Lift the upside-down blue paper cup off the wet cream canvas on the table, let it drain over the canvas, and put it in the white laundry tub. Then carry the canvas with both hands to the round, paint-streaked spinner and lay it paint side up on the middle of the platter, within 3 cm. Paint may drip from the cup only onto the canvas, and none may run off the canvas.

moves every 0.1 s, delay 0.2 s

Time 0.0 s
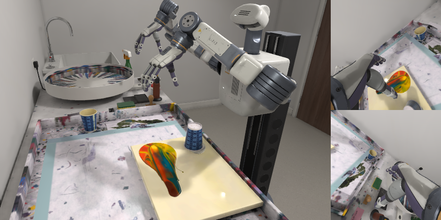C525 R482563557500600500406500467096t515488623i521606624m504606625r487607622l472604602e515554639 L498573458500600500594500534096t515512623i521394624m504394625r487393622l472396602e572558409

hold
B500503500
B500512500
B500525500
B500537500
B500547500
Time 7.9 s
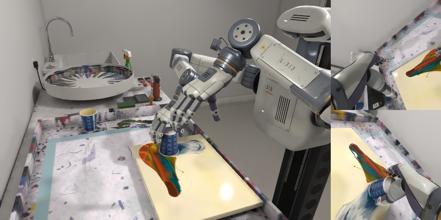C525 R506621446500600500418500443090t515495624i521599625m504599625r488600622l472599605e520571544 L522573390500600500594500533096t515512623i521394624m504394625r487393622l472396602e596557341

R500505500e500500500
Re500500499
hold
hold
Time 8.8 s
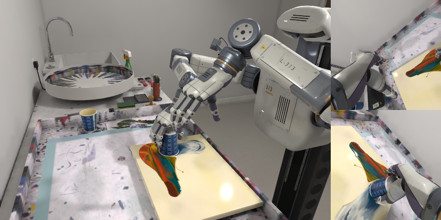C525 R506623446500600500418500443078t515500624i521593625m504593625r488595622l472596606e520571544 L522573390500600500594500533096t515512623i521394624m504394625r487393622l472396602e596558341

Rt500505500i500495500m500495500r500495500l500494502
Rt500505500i500495500m500495500r500495500l500495501
Rt500505500i500495500m500495500r500495500l499497500
Rt500504500i500495500m500495500r500495500l499500499
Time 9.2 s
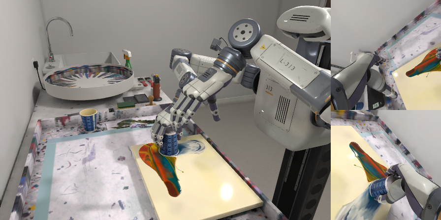C525 R506623446500600500418500443064t515507624i521585625m504585625r488587622l474584611e520571544 L522573390500600500594500533096t515512623i521394624m504394625r487393622l472396602e596558341

Rt500504500i500495500m500495500r500495500l499503498
Rt500504500i500495500m500495500r500495500
Rt499500500i500495500m500500499r500495500l499504498
Ri500495500m500501500r500495500l499508498
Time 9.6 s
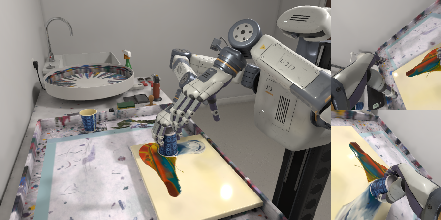C525 R506623446500600500418500443056t515509624i521579625m504582626r488581622l474583611e520571544 L522573390500600500594500533096t515512623i521394624m504394625r487393622l472396602e596558341

Rt500501500i501500500m500499500r500495500
Rt501506500i500499500m500498500r500496500
Rt501507500
Ri500497500m500498500r500499500
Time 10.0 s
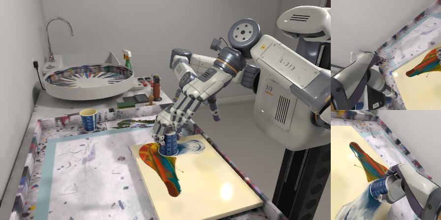C525 R506623446500600500418500443056t515509624i521578625m504581625r488576622l473590609e520571544 L522573390500600500594500533096t515512623i521394624m504394625r487393622l472396602e596558341

hold
hold
R506500497
R513500493
R520500490
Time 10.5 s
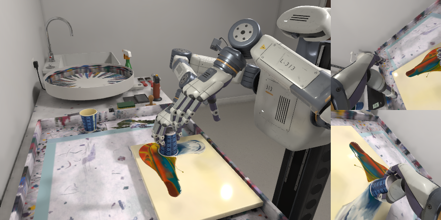C525 R506623446500600500418500443054t516510625i521577626m504581626r488576622l472590609e519571544 L522573390500600500594500533096t515512623i521394624m504394625r487393622l472396602e596558341

R523499488
R524499488
R524499488
R524498488t499506500i500497500m500497500
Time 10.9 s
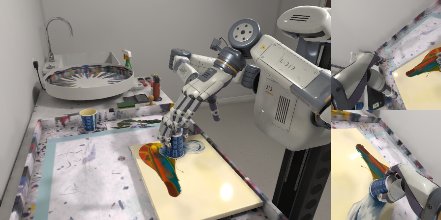C525 R514623442500600499418499443054t516510625i521577626m504581626r488576622l473590609e518570538 L522573390500600500594500533096t515512623i521394624m504394625r487393622l472396602e596558341

R522495488
R516487492
R508480496
R503476499
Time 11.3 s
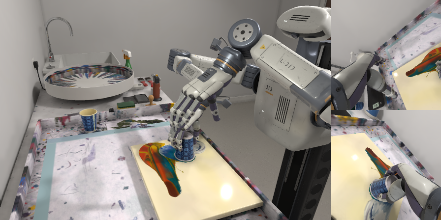C525 R523621438500600499418499443053t515510625i522577626m504580626r488576622l473590609e517568531 L522573390500600500594500533096t515512623i521394624m504394625r487393622l472396602e596558341

R501479500
R500487500
hold
hold
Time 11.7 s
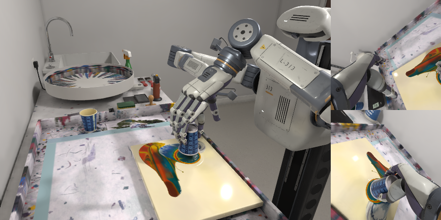C525 R525613437500600499418499443053t515511625i522577626m504580626r488576622l473590609e518564531 L522573390500600500594500533096t515512623i521394624m504394625r487393622l472396602e596558341

hold
R500500500
L501500499
L504500496503501501500
L508500491507503503500
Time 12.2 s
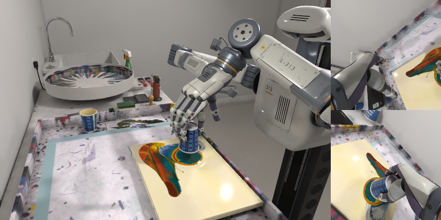C525 R525612437500600499418500443052t515511625i522577626m504580626r488576622l473590609e518563531 L522573390500600500594500533096t515512623i521394624m504394625r487393622l472396602e596558341

L513500485511505505500
L517499480513507506500
L520499478515508507500
Rt501505499i499497499m500498499 L521500477517508508500
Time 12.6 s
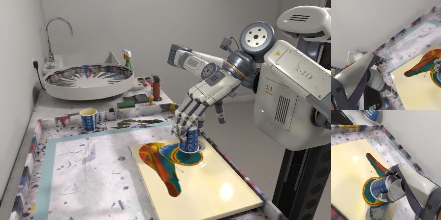C525 R525612437500600499418499443052t515511625i522577626m504580626r488576622l473590609e518563531 L526573386495599513596502528096t515512623i521394624m504394625r487393622l472396602e606564334

L520500478516507507500
L518500480514506506500
L514500485511505505500
L509500490508504504500
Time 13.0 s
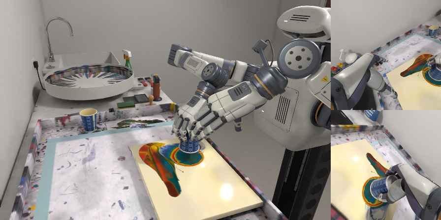C525 R525612437500600499418499443052t515511624i521576625m504580625r488576622l473590609e518564531 L534573378488593534598506519096t515512623i521394624m504394625r487393622l472396602e624573328

L505500495
L501500498502501500500
hold
hold
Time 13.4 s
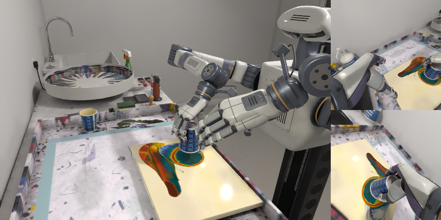C525 R525612437500600499418500443052t516511624i521576625m504580625r488576622l473590609e518564531 L536573375486590541598509515096t515512623i521394624m504394625r487393622l472396602e630576327

hold
Li500501500m500514501l500510505
Li501512503m500518501l497513506
Li502518504m499516502l496516507
Li503519503m499518498l497517505
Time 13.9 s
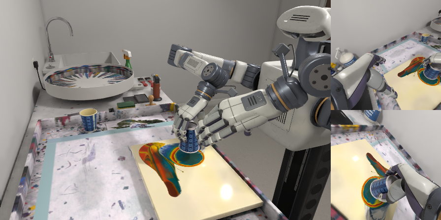C525 R525612437500600500418500443052t516511624i521576625m504580625r488576622l473590609e518563531 L536573375486590542598508515096t515512623i521396625m504402626r487393622l472401605e630576327

Li502519501m500518497l498517503
Li501519500m501517496l501517502
Rt499505500i500498500r500499500 Li499518498m501516494l503516500
Li498518497m501516494l505515499
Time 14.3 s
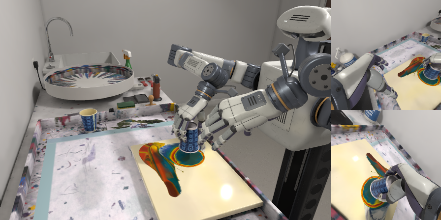C525 R525612437500600500418500443052t516511624i521576625m504580625r488575622l473590609e518563531 L536573375486590542598508515074t515512623i524421628m503426624r487393622l467424612e630576327

Li498518495m501515492l506514498
Li498517494m501514491l506514496
Li498516493m500513491l506514495
Li498513493m500512490l505513494
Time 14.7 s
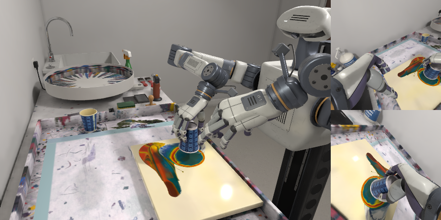C525 R525612437500600500418500443052t515511624i521576625m504580625r488575622l473590609e518563531 L536573375486590542598508515052t515512623i522445624m505446616r487393622l474443611e630576327

Li499509494m500511489l505513493
Li499505495m500510488l504511493
Li500503496m500509488l503507494
Li500503496m500508488l502504495
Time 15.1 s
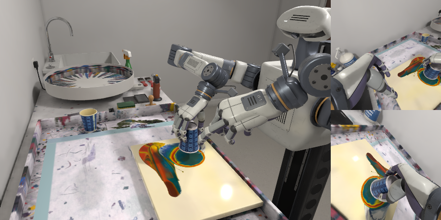C525 R525612437500600500418500443052t515511624i521577625m504580625r488575622l473590609e518563531 L536573375486590542598508515036t515512623i520461615m505462602r487393622l481461602e630576327

Li500503496m501505489l501503496
Li500503495m501502491l501502496
Li499502495m500500493l501502496
Li499502495m500499494l501502496
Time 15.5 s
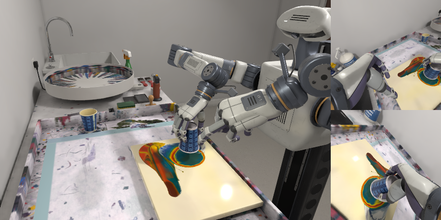C525 R525612437500600500418500443052t515511624i521577625m504580625r488575622l473590609e518563531 L536573375486590542598508515029t515512623i520465610m506471586r487393622l483467596e630576327

Li500502495m500498495l500502496
Li500502495m500498495l500501496
Li500502495m500498496l500501496
Li500501495m500497496l500501496
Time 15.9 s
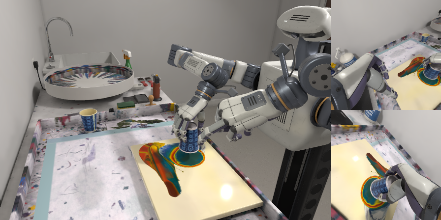C525 R525612437500600500418500443052t515511624i521577625m504580625r488575622l473590609e518563531 L536573375486590542598508515029t515512623i519468603m506469578r487393622l484470590e630576327

Li500501495m500497496l500501495
Li500501495m500497496l500501495
Li500500495m500497496l500501495
Li500500495m500498497l500500495
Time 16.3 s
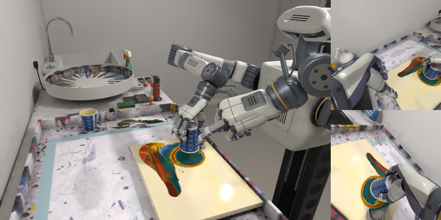C525 R525612437500600500418500443052t515511624i521577625m504580625r488575622l473590609e518563531 L536573375486590542598508515030t515512623i519470595m506465572r487393622l484471583e630576327

Li500500495l500500496
Li500500495l500500496
Li500500495l500500495
Li500499495
Li500499495l500499496
Li500499495l500499496
Li500499495l500499496
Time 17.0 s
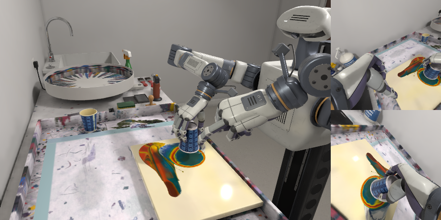C525 R525612437500600500418500443052t515511624i521577625m504580625r488575622l473590609e518563531 L536573375486590542598508515031t515512623i519469581m506463569r487393622l484471571e630576327

Li500498495l499499496
Li500498496l499499496
Li500498496l499498496
Rt501505500i501498500 Li501498496l499498496
Li501498496l499498497
Li501498496l499498497
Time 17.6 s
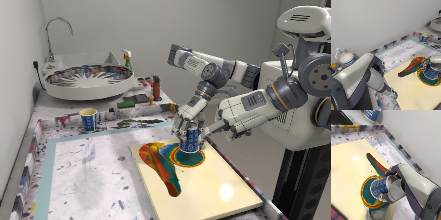C525 R525612437500600500418500443052t515511624i521577625m504580625r488575622l473590609e518563531 L536573375486590542598508515033t515512623i519466575m506463569r487393622l482469565e630576327

Li500497496l499498497
Ll499498497
hold
Ll500499499
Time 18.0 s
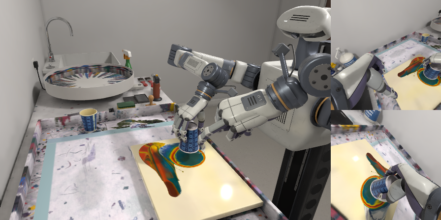C525 R525612437500600500418500443052t516511624i522577625m504580625r488575622l473590609e518563531 L536573375486590542598508515035t515512623i520463568m506463569r487393622l481465560e630576327

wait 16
Rt499504500i499497500
hold
hold
hold
hold
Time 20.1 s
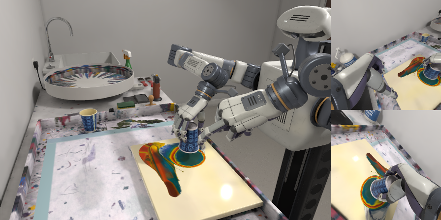C525 R525612437500600500418500443052t515511624i521576626m504580625r488575622l473590609e518563531 L536573375486590542598508515035t515512623i520462568m506463569r487393622l481465559e630576327

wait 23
Rt501505500
hold
hold
hold
hold
hold
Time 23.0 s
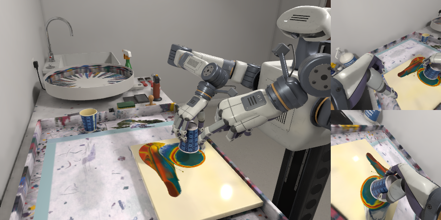C525 R525612437500600500418500443052t516511624i521576626m504580625r488575622l473590609e518563531 L536573375486590542598508515035t515512623i520462568m506463569r487393622l481465559e630576327

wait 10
Rt499505500r500499499
hold
hold
hold
hold
hold
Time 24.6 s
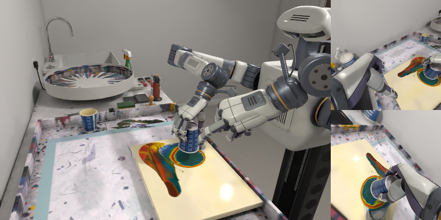C525 R525612437500600500418500443052t515511625i521576626m504580625r488575621l473590609e518563531 L536573375486590542598508515035t515512623i520462568m506463569r487393622l481465559e630576327

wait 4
Rm500499500r500500501
hold
hold
hold
Rr500498499
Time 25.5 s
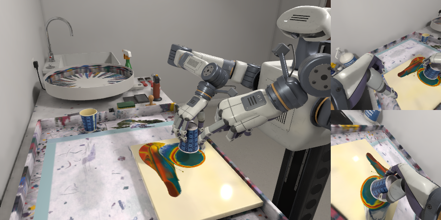C525 R525612437500600500418500443052t515511625i521576626m504580625r487575622l473590609e518563531 L536573375486590542598508515035t515512623i520462568m506463569r487393622l481465559e630576327

hold
hold
hold
Rr500500501
